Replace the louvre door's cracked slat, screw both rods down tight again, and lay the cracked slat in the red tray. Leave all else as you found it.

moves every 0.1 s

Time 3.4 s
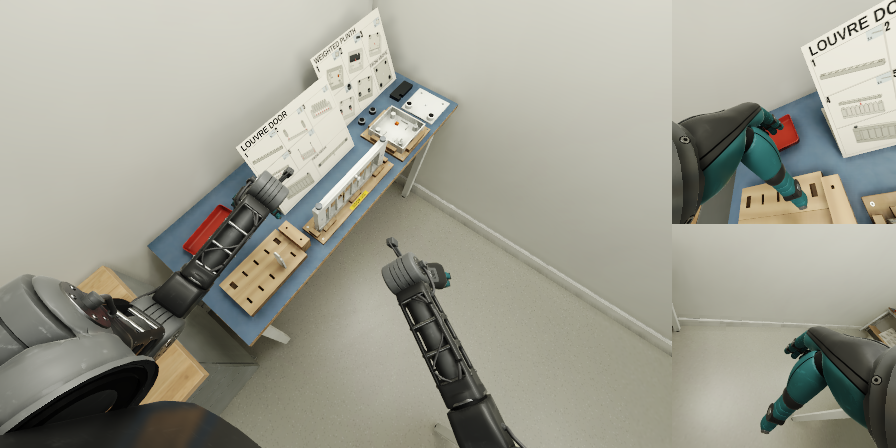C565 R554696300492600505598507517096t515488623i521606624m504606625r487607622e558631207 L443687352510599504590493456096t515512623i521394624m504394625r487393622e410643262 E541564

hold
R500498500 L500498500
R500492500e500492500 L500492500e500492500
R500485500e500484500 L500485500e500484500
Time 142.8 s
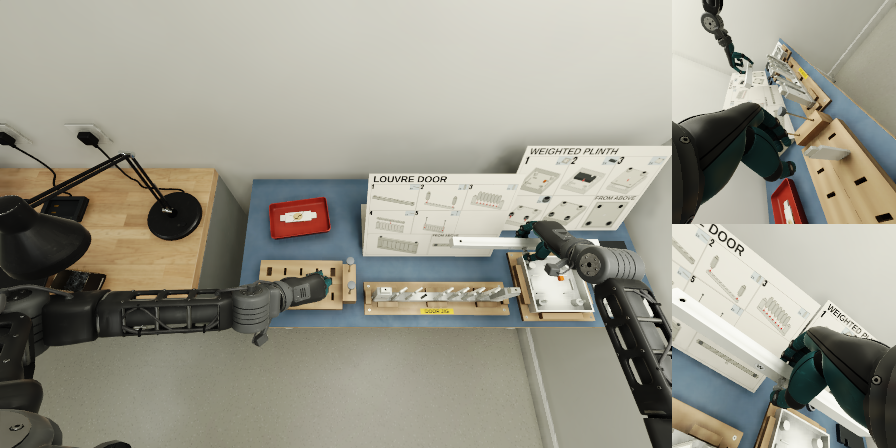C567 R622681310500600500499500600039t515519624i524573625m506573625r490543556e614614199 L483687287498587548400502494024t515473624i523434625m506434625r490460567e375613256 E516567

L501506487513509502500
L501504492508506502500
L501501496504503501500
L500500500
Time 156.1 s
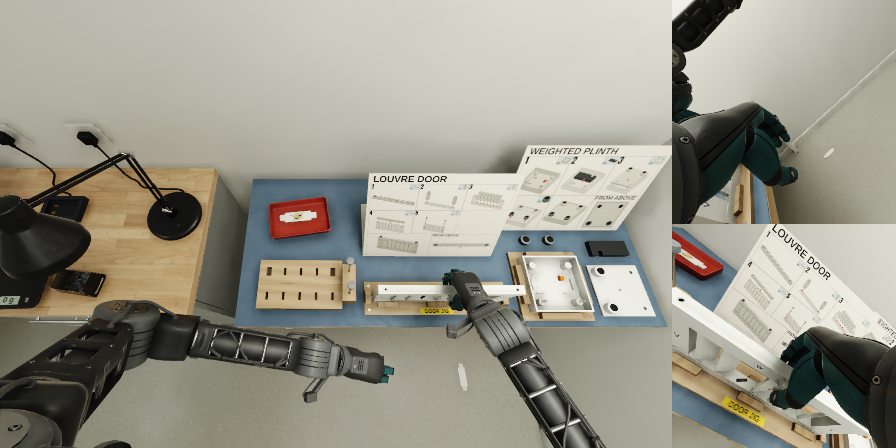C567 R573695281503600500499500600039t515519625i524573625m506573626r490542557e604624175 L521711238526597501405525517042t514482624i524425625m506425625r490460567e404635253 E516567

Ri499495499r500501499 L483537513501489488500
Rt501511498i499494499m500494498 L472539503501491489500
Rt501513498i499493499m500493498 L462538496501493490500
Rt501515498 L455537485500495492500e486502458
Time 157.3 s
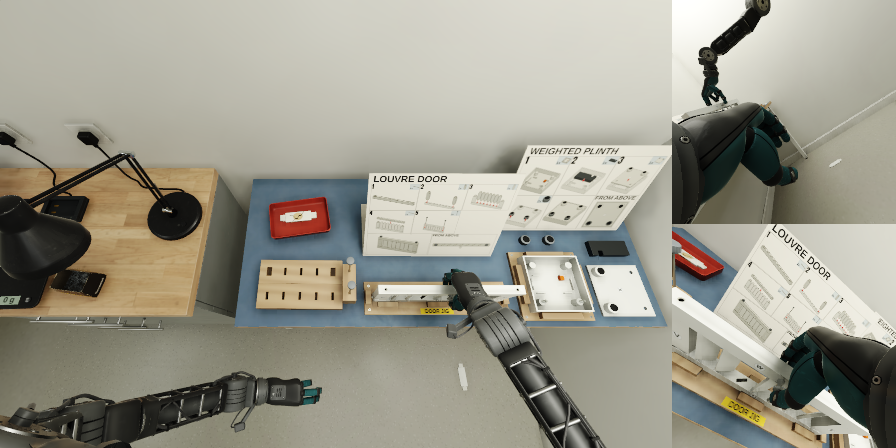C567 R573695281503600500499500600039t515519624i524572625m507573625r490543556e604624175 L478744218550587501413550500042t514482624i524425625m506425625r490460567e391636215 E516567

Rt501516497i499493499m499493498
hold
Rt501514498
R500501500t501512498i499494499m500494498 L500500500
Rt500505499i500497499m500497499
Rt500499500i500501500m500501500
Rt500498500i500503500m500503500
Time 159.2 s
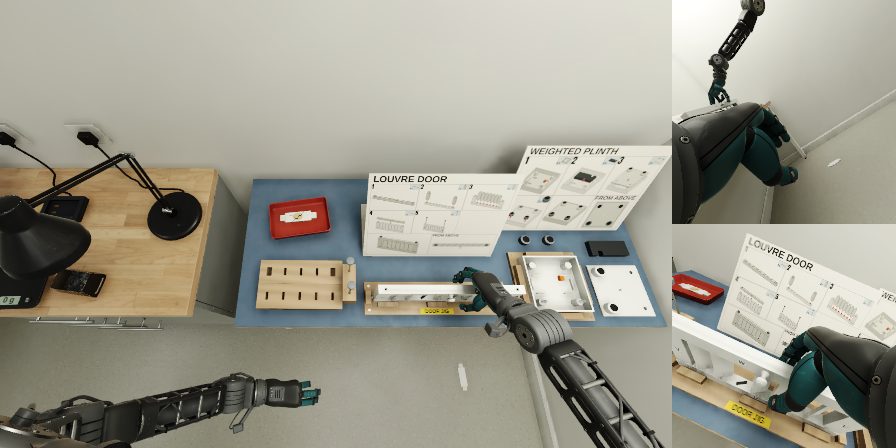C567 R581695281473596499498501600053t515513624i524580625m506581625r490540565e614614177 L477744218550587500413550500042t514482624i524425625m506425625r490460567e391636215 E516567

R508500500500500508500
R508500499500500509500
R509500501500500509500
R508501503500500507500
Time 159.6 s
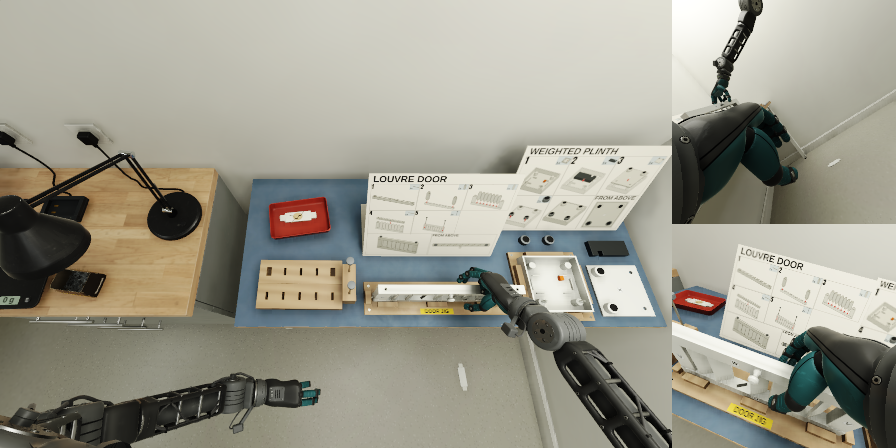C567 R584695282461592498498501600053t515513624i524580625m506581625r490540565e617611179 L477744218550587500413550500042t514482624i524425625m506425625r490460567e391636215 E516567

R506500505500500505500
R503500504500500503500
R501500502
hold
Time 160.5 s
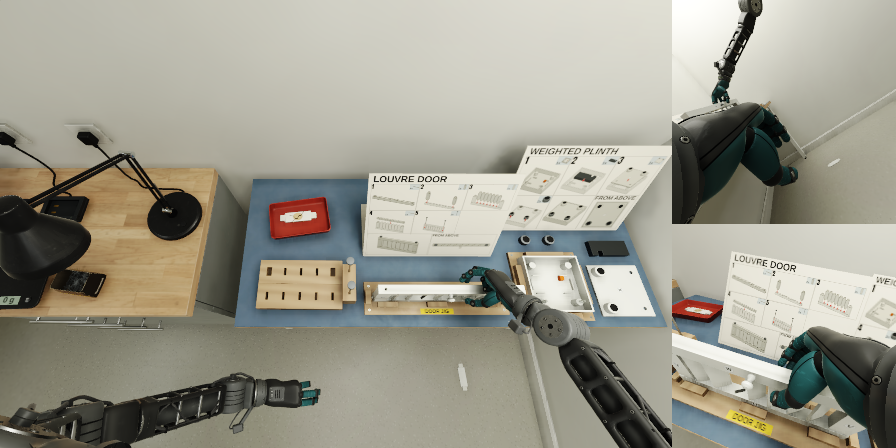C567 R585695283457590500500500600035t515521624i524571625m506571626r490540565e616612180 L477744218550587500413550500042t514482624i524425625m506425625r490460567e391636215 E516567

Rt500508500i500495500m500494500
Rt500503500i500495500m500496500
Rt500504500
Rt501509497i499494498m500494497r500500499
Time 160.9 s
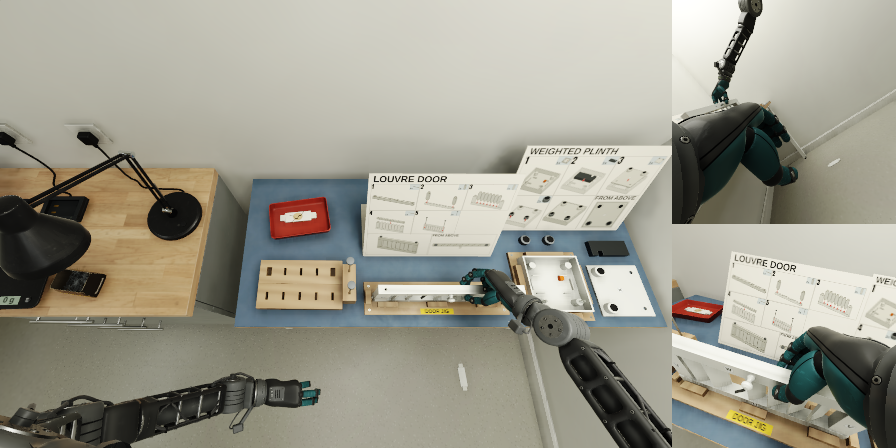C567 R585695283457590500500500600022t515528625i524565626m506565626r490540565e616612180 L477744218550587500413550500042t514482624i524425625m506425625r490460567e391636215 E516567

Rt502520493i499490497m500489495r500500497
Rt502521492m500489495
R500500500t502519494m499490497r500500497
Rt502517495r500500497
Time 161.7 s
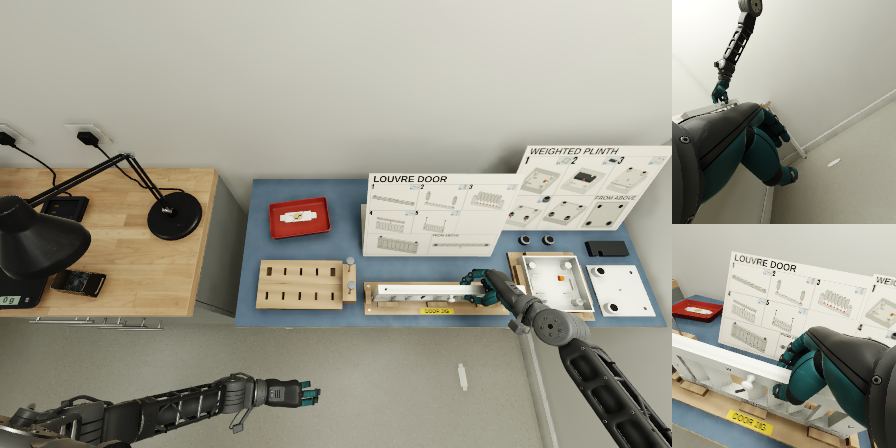C567 R585695283457590500500500600019t515529624i524563625m506563625r490541558e616612180 L477744218550587500413550500042t514482624i524425625m506425625r490460567e391636215 E516567

R500496500t501508498i499496499m500495498r500501498
R500495500m500496499r500501498
R500494500t501508498i500497499
R500492500t500507498m500497499r500501499
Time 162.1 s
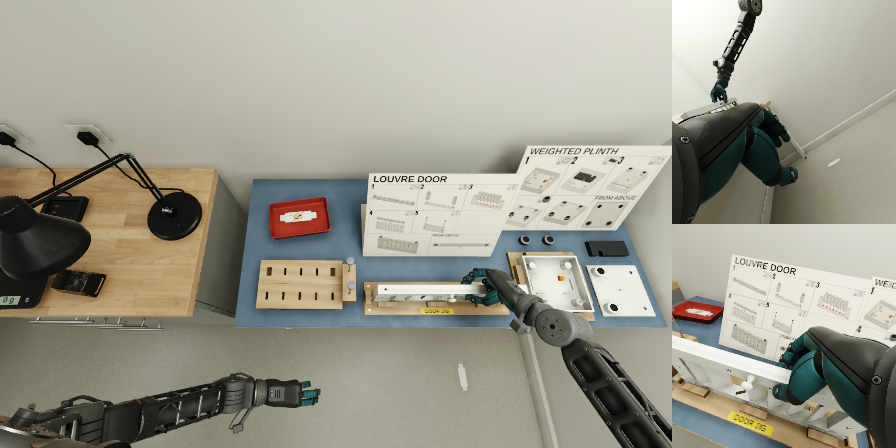C567 R585693283457590500500500600020t515528624i524563625m506563625r490542556e617610179 L477744218550587500413550500042t514482624i524425625m506425625r490460567e391636215 E516567

R501490500r500501500
R500490500t500506499i499497499
R501490500t500508498
R502490501m500496498
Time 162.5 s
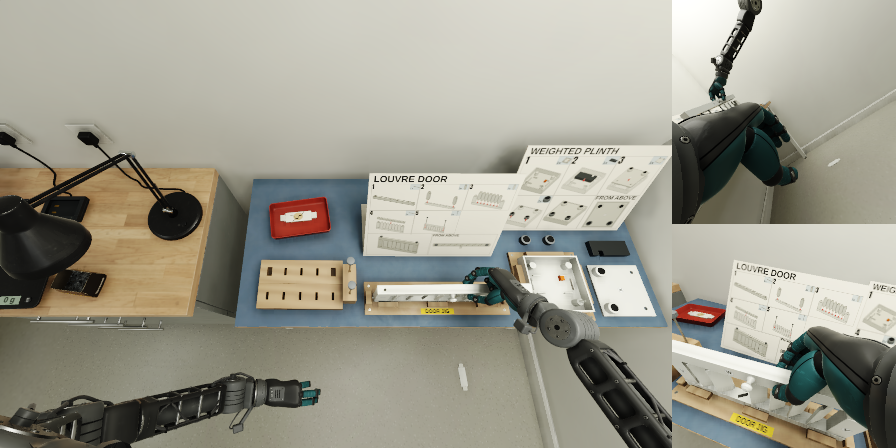C567 R585689283457590500500500600021t515528624i523564625m506563625r490543556e618608179 L477744218550587500413550500042t514482624i524425625m506425625r490460567e391636215 E516567

Rt501510498i500496499m500495498e504493501
Rt501509498
hold
R501498500
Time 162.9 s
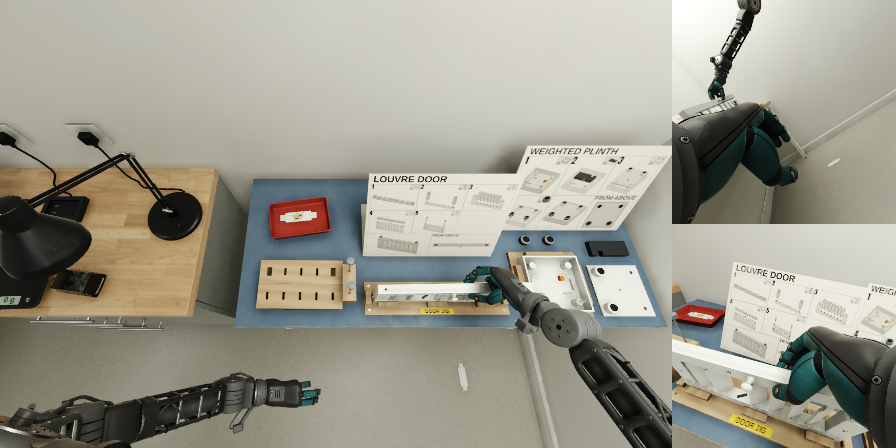C567 R585688283457590500500500600020t515528624i524563625m507563625r490543556e619607179 L477744218550587500413550500042t514482624i524425625m506425625r490460567e391636215 E516567

R501498500t500508498
Rt500507498
Rm499496499
Rt501513497i499494499m499493498r500500502
Rt503524492i498489497m499488495
Rt504533486i497484494m499484492r500500501
Rt504531488i498485495m499485493r500500499
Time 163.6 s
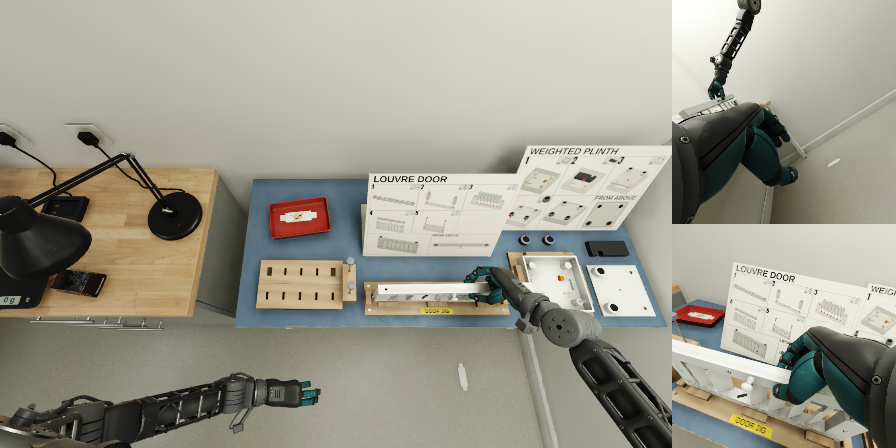C567 R585688283457590500500500600018t515530624i523563625m506563625r490543558e619607179 L477744218550587500413550500042t514482624i524425625m506425625r490460567e391636215 E516567

Rt503529489
Rt503528490i498486495
Rt503526491i498487496m500486495r500501499
R502499500500500501500t503523492i498489496m500488495
R502499501500500502500t502521493m500489495
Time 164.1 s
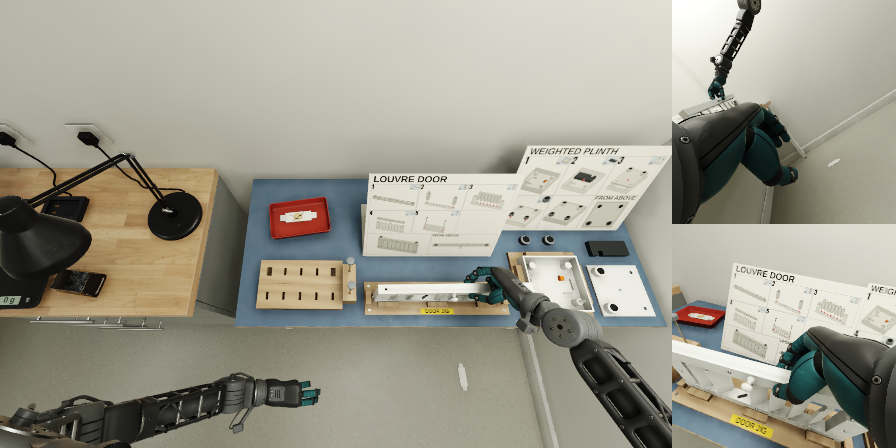C567 R585688283456590500500500600018t515529624i524563626m506563626r490543556e619607179 L477744218550587500413550500042t514482624i524425625m506425625r490460567e391636215 E516567

R502499501500500503500t502518494i499491497m500490496
R502499500500500503500t502517495m500491496
R502499500500500503500i499492497
R502498500500500503500t501518495
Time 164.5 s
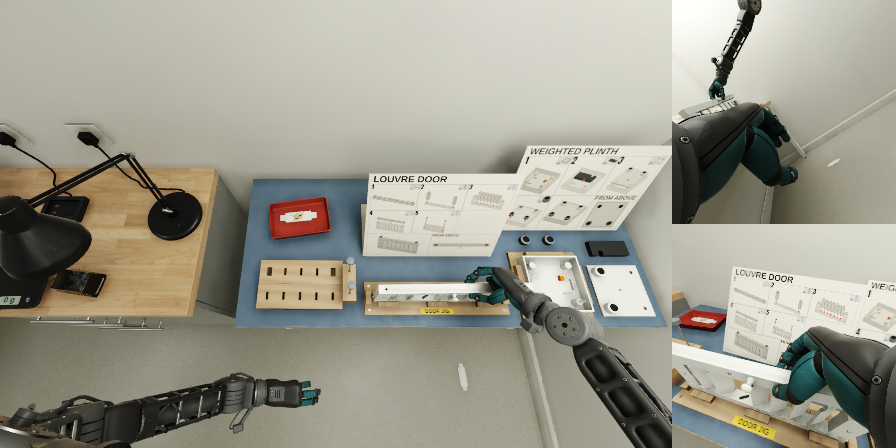C567 R585688283452588500500500600019t515528624i524562625m507562626r490544556e619608179 L477744218550587500413550500042t514482624i524425625m506425625r490460567e391636215 E516567

R502497501500500504500t501519494
R502496501500500504500t502521493i499491497m499490496
R502496501500499503500t502522493i499490497
R501495500t502523493m499489496
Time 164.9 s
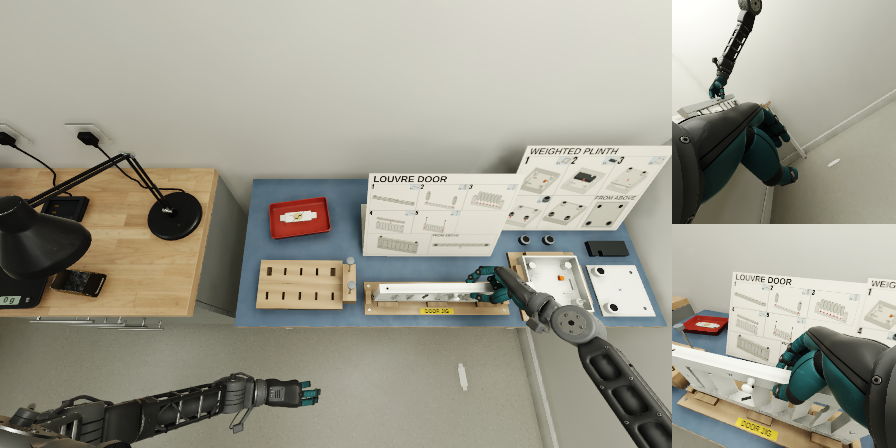C567 R586687283448585500499500600019t515529624i524562625m506562626r490544556e618609179 L477744218550587500413550500042t514482624i524425625m506425625r490460567e391636215 E516567

R501494500500500501500i498490497
R501495500t502522493
R501496501t502520494m500490496
Rt502519494i499491497
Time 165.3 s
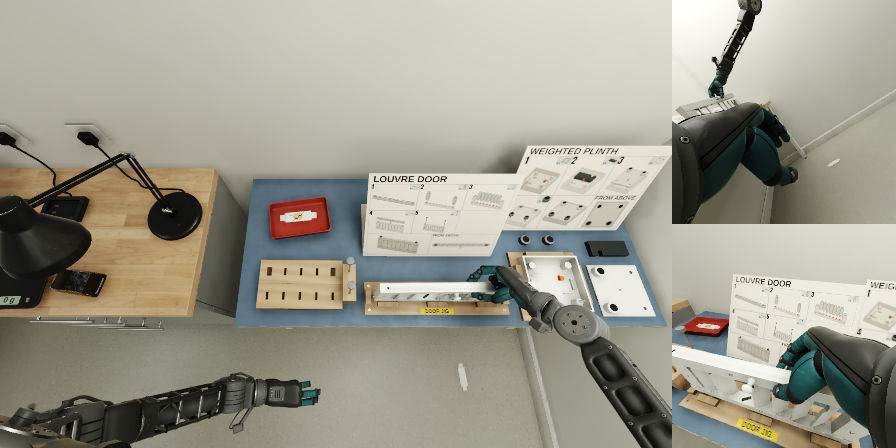C567 R586686284447585500499500600019t515529625i523562625m506562626r490544556e619608179 L477744218550587500413550500042t514482624i524425625m506425625r490460567e391636215 E516567

R500498500t502518494m500491496
Ri499492497
Rt502517495
Rt502519494
Rt503522493i499491497m500490496
R500501501500500500500i499490497
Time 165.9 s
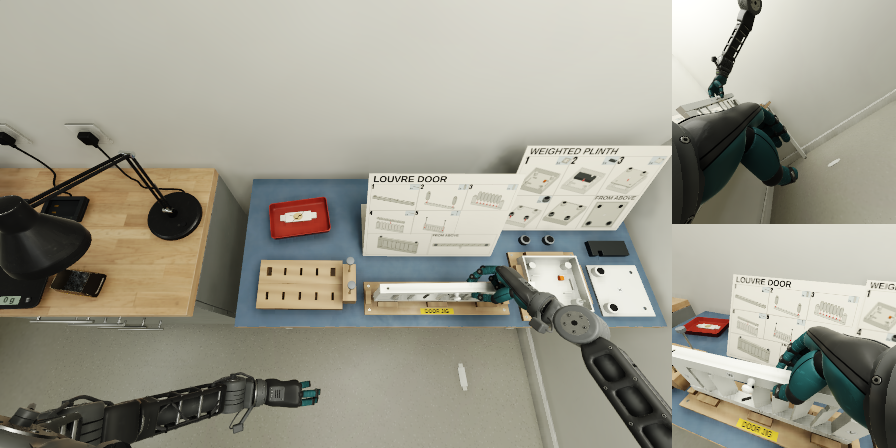C567 R586686283448585500499500600019t515528624i524562625m506562626r490544556e619608179 L477744218550587500413550500042t514482624i524425625m506425625r490460567e391636215 E516567

R500502501500500499500
R499502500
R500502500500500499500t502521493
R500503500500500499500
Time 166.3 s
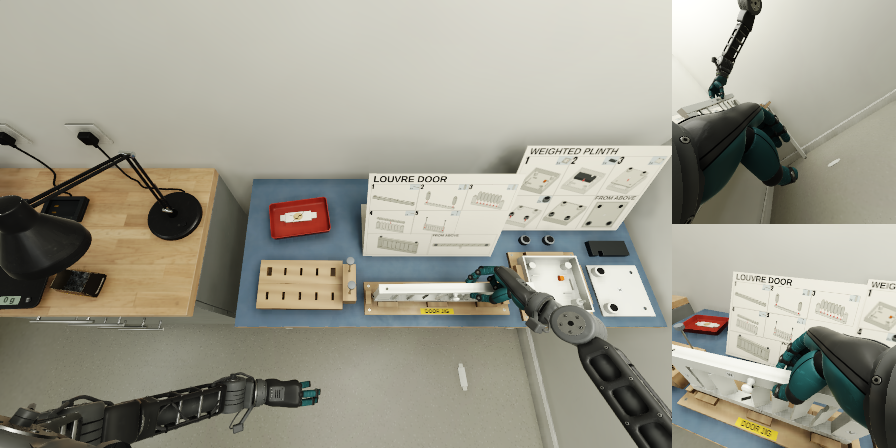C567 R585687283449586500499500600019t515528624i524562625m507562626r490544556e618608179 L477744218550587500413550500042t514482624i524425625m506425625r490460567e391636215 E516567

R500503500500500499500t502520494i498491497
R500502500500500499500
R500502500m499491496
hold
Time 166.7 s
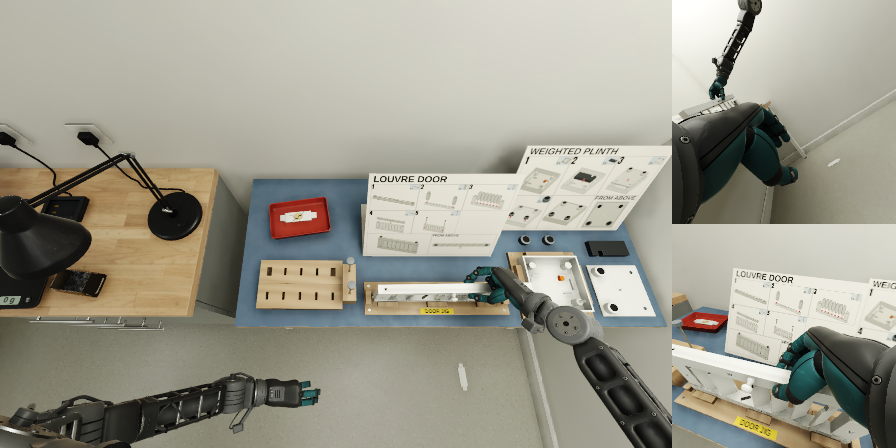C567 R585689283450587500499500600019t515528625i524562625m506562626r490544556e618609179 L477744218550587500413550500042t514482624i524425625m506425625r490460567e391636215 E516567

R501501500
R501500500
hold
hold
Rt502523493i498490497m500489496
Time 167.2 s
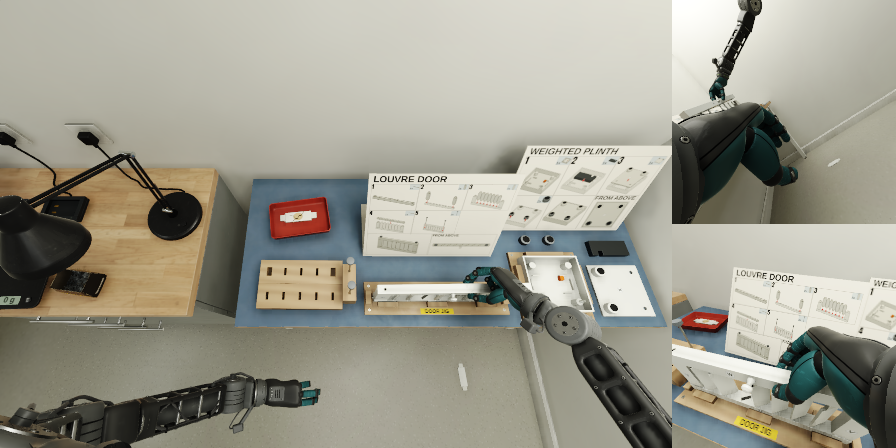C567 R585689283450587500499500600019t515528625i524562625m506562626r490544556e618609179 L477744218550587500413550500042t514482624i524425625m506425625r490460567e391636215 E516567

Rt504534485i498484494m499484492r500499500
Rt505540481i497481492m499481490
Ri497480492m499480490
hold
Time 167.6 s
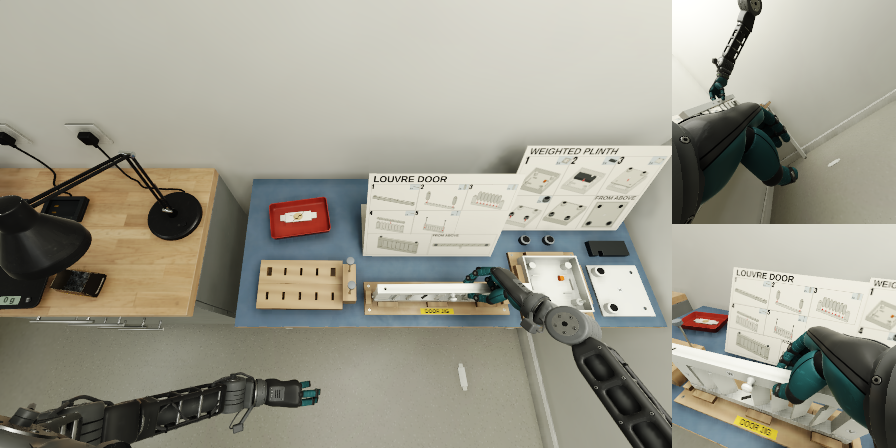C567 R585689283450587500499500600018t515529624i524562625m507562625r490543556e618609179 L477744218550587500413550500042t514482624i524425625m506425625r490460567e391636215 E516567

R502499500t504537483i497481493m498481491
R503499500t503535484i497482493m497482491
R503500500500500501500t503533486i498484494m498483492
R504501500500500502500t503532487m501484493
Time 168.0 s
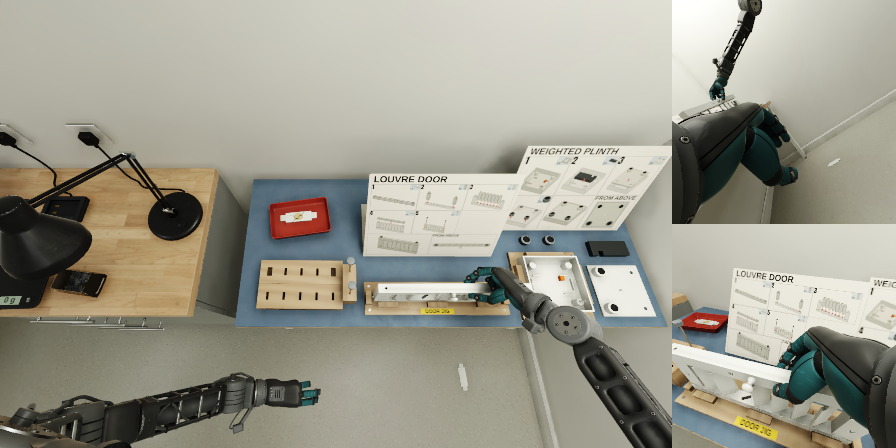C567 R585689283449586500499500600018t515529624i524562625m504562626r490543556e618609179 L477744218550587500413550500042t514482624i524425625m506425625r490460567e391636215 E516567

Rt503531488
R504500500500501502500t503530488i497485495
R503499500500500502500t503529489m500485493
R503499500500500502500t503528489i497486495
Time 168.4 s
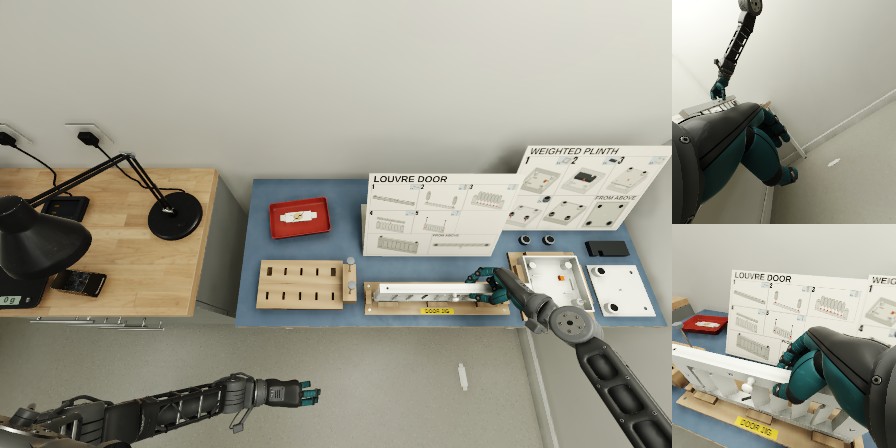C567 R586689283447585500499500600018t515529624i523562626m505562626r490543556e617610179 L477744218550587500413550500042t514482624i524425625m506425625r490460567e391636215 E516567

R503500500500500502500
R503500500500500502500
R503499500500500502500t502529489
R503497500500500502500
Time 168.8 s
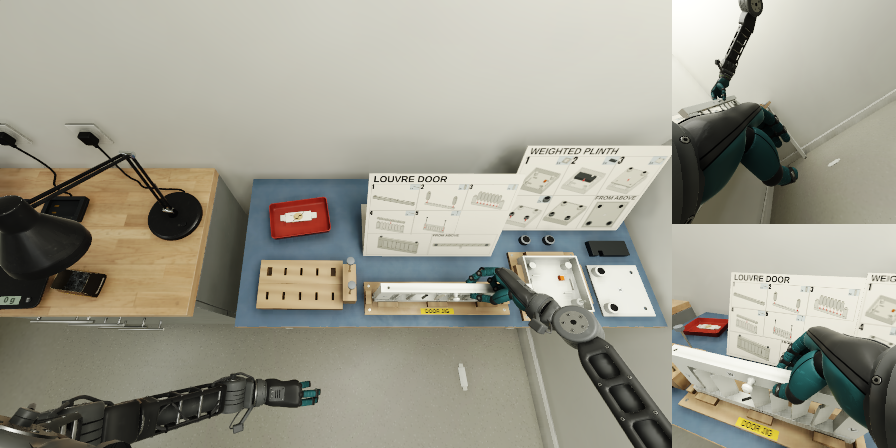C567 R587689283445583500499500600018t515529624i523563626m506562626r490543556e616611179 L477744218550587500413550500042t514482624i524425625m506425625r490460567e391636215 E516567

R502496500
R501494500500500501500
R501493500
R501493500
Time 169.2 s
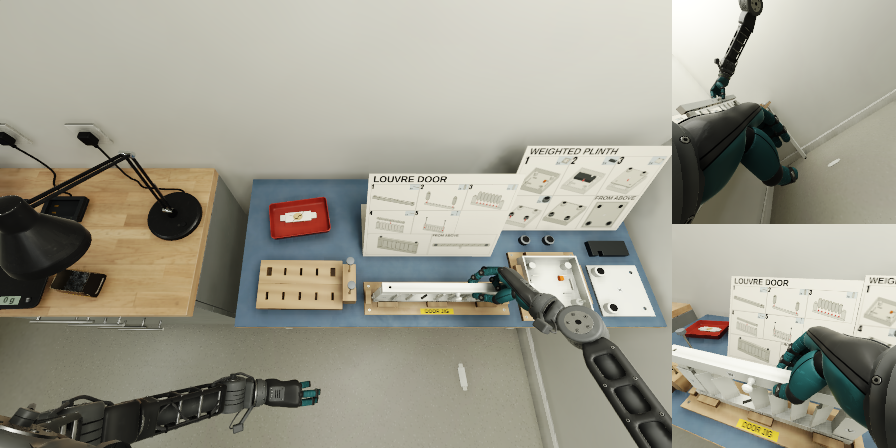C567 R587687283444583500499500600018t515529624i523562626m506562626r490543556e617610179 L477744218550587500413550500042t514482624i524425625m506425625r490460567e391636215 E516567

R500495500
hold
R500500500
hold
hold
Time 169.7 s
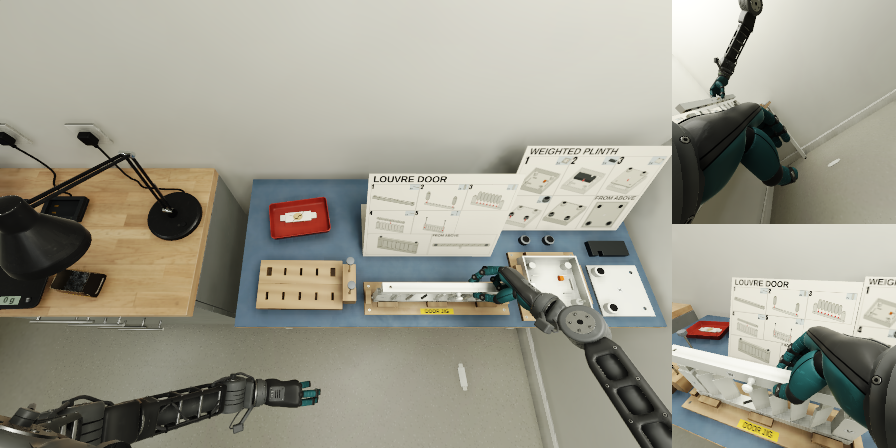C567 R587686283444583500499500600018t515529624i523562626m506562626r490543556e617610178 L477744218550587500413550500042t514482624i524425625m506425625r490460567e391636215 E516567

hold
R500487500
R499476498500500499500
R497472490500500494500
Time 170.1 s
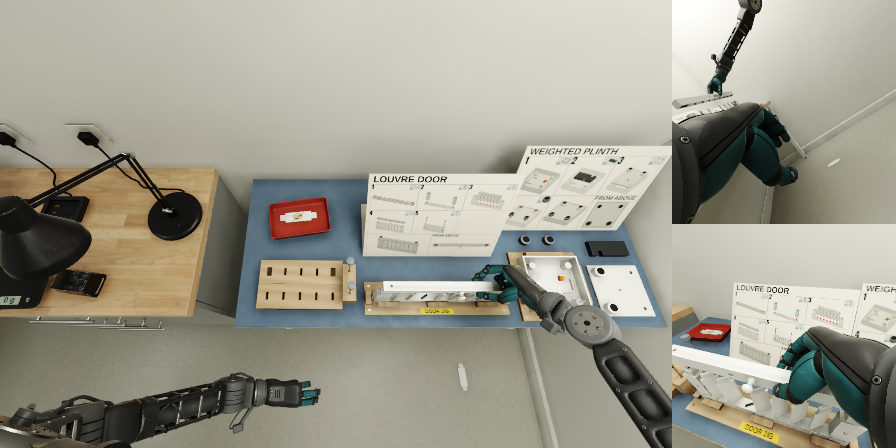C567 R587681283444583500499500600018t515529624i523562626m506562626r490543556e619606177 L477744218550587500413550500042t514482624i524425625m506425625r490460567e391636215 E516567

R492476480500500490500
R488482474500500488500
R487487473500500487500
R488490474500500487500
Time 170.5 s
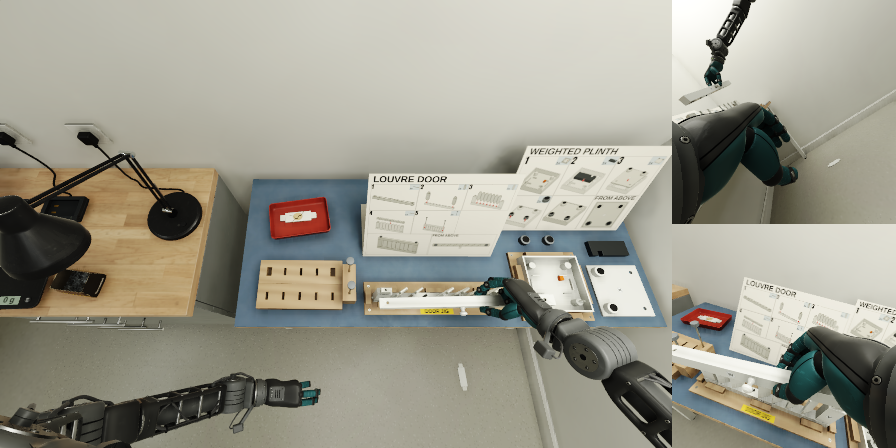C567 R583673271462593500500500600018t515529624i523562626m506562626r490543556e627588173 L477744218550587500413550500042t514482624i524425625m506425625r490460567e391636215 E516567

R489492473500500487500
R490495471500500487500
R490499469500500487500
R491503468500500486500
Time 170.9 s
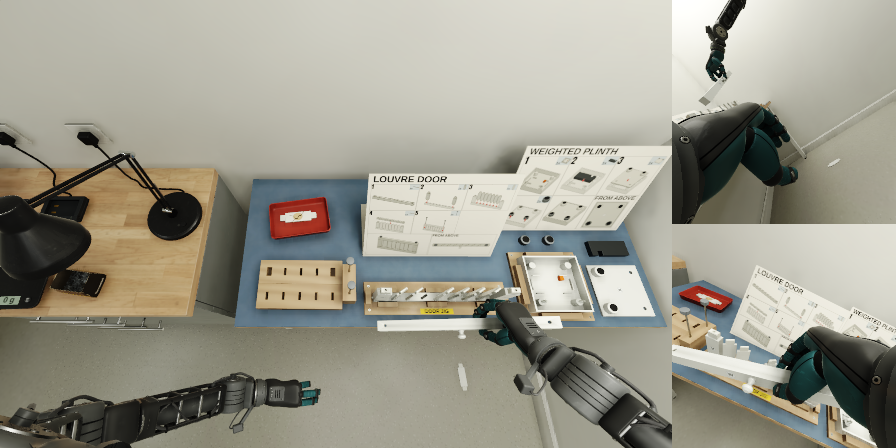C567 R579672259482598500500500600018t515529624i523562626m506562626r490543556e629576170 L477744218550587500413550500042t514482624i524425625m506425625r490460567e391636215 E516567

R492505467500500486500
R497507468500500485500
R508510471500500485500
R520513475500499485500
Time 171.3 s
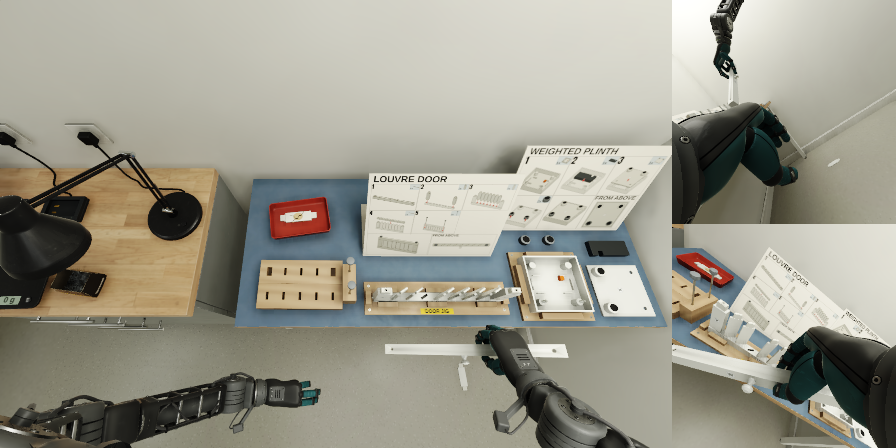C567 R580675247501600500500500600018t515529624i523562626m506562626r490543556e630569173 L477744218550587500413550500042t514482624i524425625m506425625r490460567e391636215 E516567

R533516479500499485500
R542519481500500484500
R546520482500500484500
R547520483500499485500
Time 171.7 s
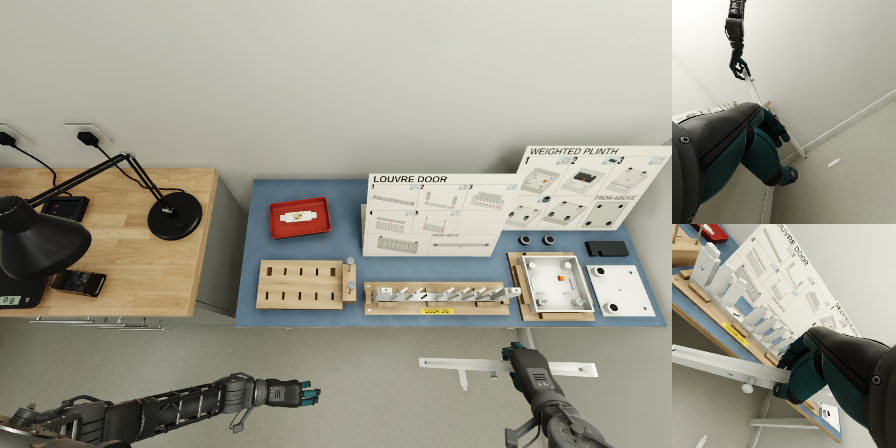C567 R600684237527596501498499600018t515529624i523562626m506562626r490543556e630566174 L477744218550587500413550500042t514482624i524425625m506425625r490460567e391636215 E516567

R547520483500499485500
R546520482500500484500
R545520482500500484500
R546520483500499485500
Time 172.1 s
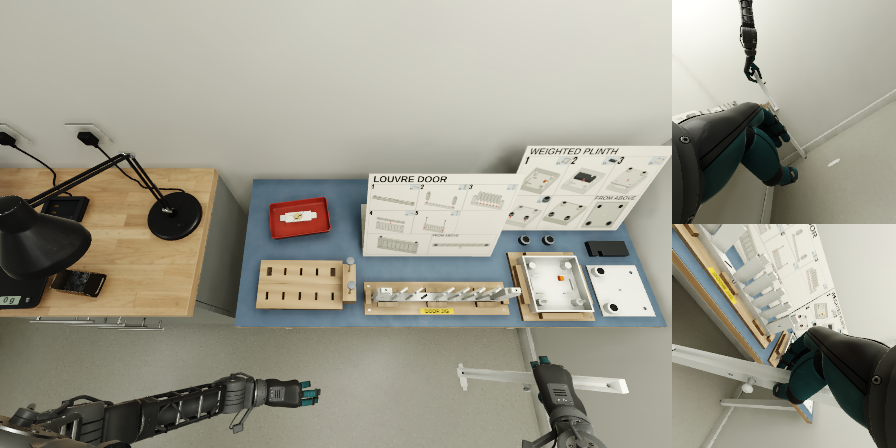C567 R621692230548588502497499600018t515529624i523562626m506562626r490543556e629570171 L477744218550587500413550500042t514482624i524425625m506425625r490460567e391636215 E516567

R547520483499499485500
R547520482500500484500
R546521482500500484500
R546521482500500485500e486532478
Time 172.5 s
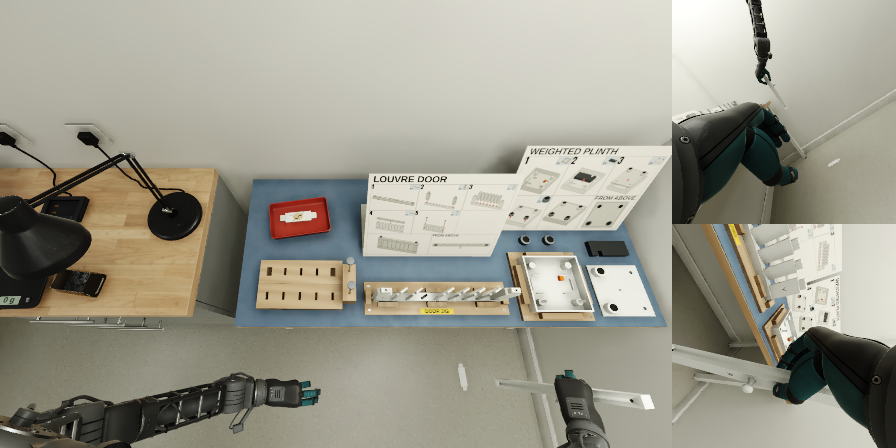C567 R642701223567574503496500600018t515529624i523562626m506562626r490543556e626580164 L477744218550587500413550500042t514482624i524425625m506425625r490460567e391636215 E516567

R546520483500500485500
R546520481500500485500
R544520484500499485500
R539519485500499486500t501530488
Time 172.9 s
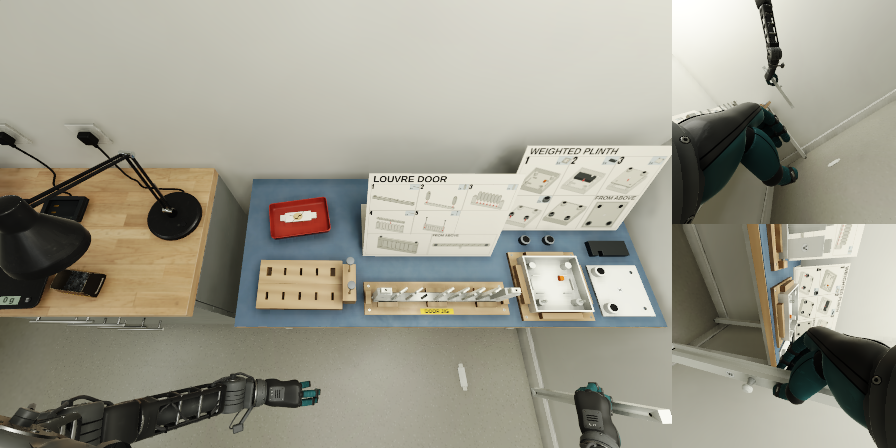C567 R662709216582558504495501600018t515529624i523562626m506562626r490543556e619594156 L477744218550587500413550500042t514482624i524425625m506425625r490460567e391636215 E516567

R529514488500500490500
R519509492500500494500
R510504497500500497500
hold
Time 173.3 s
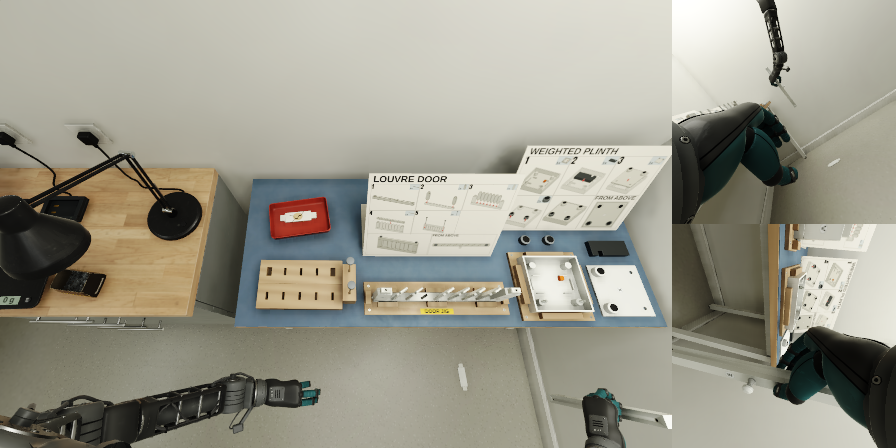C567 R670712213586551504495501600018t514529624i523562625m506562626r490543556e614603156 L477744218550587500413550500042t514482624i524425625m506425625r490460567e391636215 E516567

hold
hold
R500500500 L500501500
R500503500e501503501 L500504500e500504500
R500507500e501507501 L500507500e500508500
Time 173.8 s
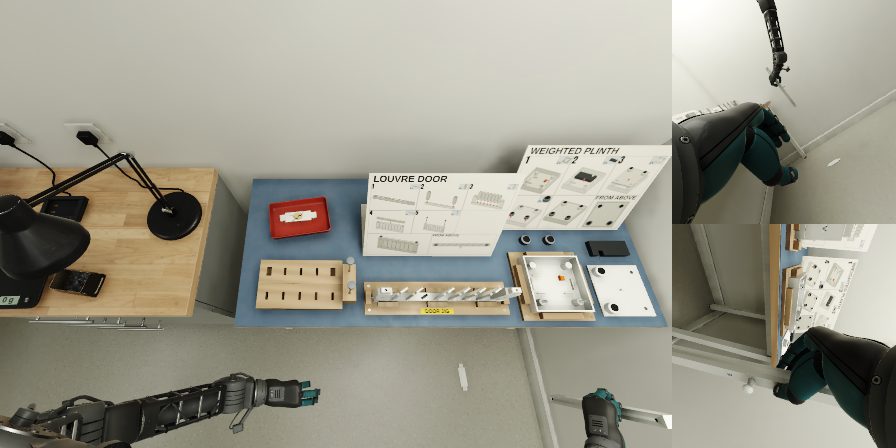C567 R670712213586551504495501600018t514529624i523562625m506562626r490543556e614602156 L477744218550587500413550500042t514482624i524425625m506425625r490460567e391635215 E516567

R500510501e501510500 L501510500e499511500
R500512501e500513500 L500513500e499513500
R500516500e500516500 L500516500e500517500
R500519500e500519500 L500519500e501519500
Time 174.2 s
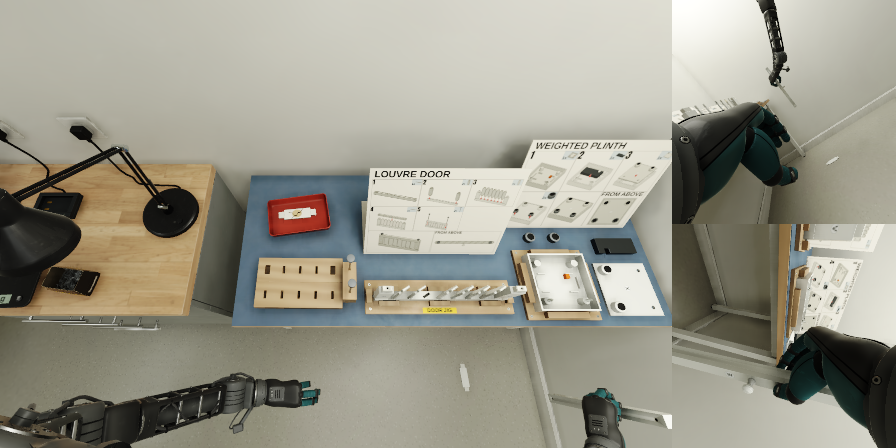C567 R670712213586551504495501600018t514529624i523562625m506562626r490543556e614602156 L477744218550587500413550500042t514482624i524425625m506425625r490460567e391635215 E516567

R500522500e499523500 L500522500e503522500
R501525500e497526501 L500525500e505523500
R500523500e498524501 L500524501e504522500
R500520500e500520500 L500521500e501520500
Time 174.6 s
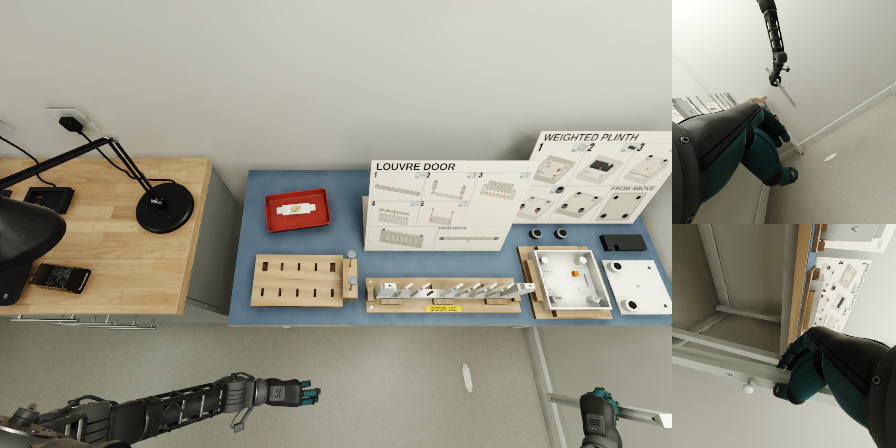C567 R670714213586551504495501600018t514529624i523562625m506562626r490543556e614604157 L477746218550587501413550500042t514482624i524425625m506425625r490460567e393636215 E516567

R500518500e501518500 L500518500e499519500
R500519499e500519500 L500519500e499519500
R500520500e500520500 L500520500e500520500
R500520500e500521500 L500520500e500521500
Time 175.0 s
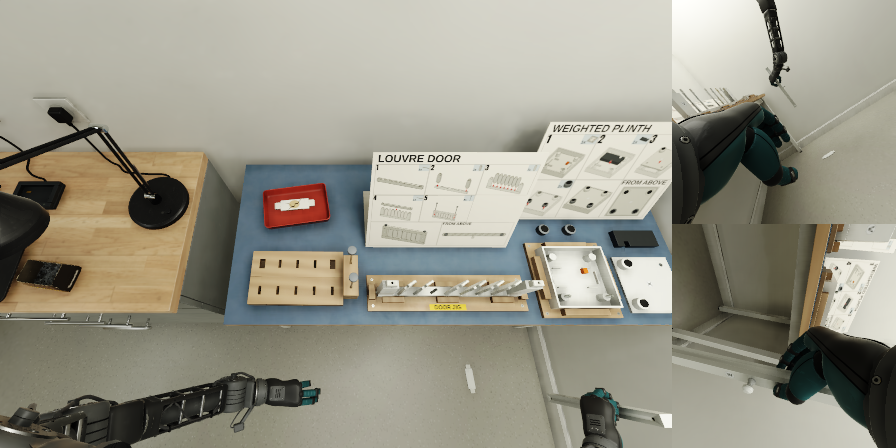C567 R670714213586551504495501600018t514529624i523562625m506562626r490543556e614603157 L477746218550587500413550500042t514482624i524425625m506425625r490460567e393636215 E516567

R500519500e501519500 L501519500e499520500
R500520500e500520500 L500520500e500521500
R500520500e500520500 L500520499e500520500
R500519500e500519500 L500519500e500520500
